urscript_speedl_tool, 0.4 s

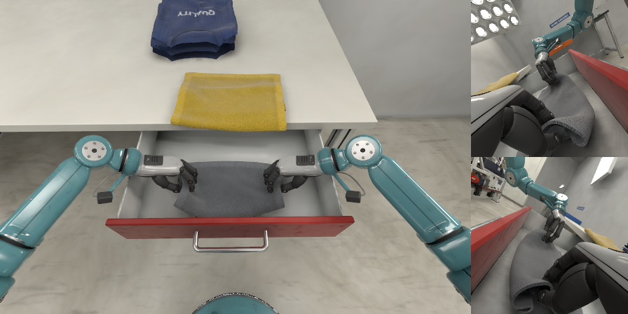R 103 532 258, -35 93 -14, -91 -31 27, 3, tips 14 38 123, 21 56 125, 4 57 125. L -129 531 259, 36 93 -13, -91 31 -29, 6, tips 16 -38 123, 21 -59 125, 4 -59 125. Base. Head 0 56. Camera 1239, 0 83 56, 100 0 0

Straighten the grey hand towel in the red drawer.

speedl(in_tool([0.003, -0.003, 0.008, -0.03, 0.01, 0.00]), a=5) # right
rq_move(254) # right
set_thumb([0.000, 0.000, 0.000]) # right
set_index([0.000, 0.000, 0.000]) # right
set_middle([0.000, 0.000, 0.000]) # right
speedl(in_tool([0.002, 0.003, 0.008, 0.02, 0.01, 0.00]), a=5) # left
rq_move(255) # left
set_thumb([0.000, 0.000, 0.000]) # left
set_index([0.000, 0.000, 0.000]) # left
set_middle([0.000, 0.000, 0.000]) # left
set_base([0.000, 0.000, 0.000])
set_head([0.00, 0.00])
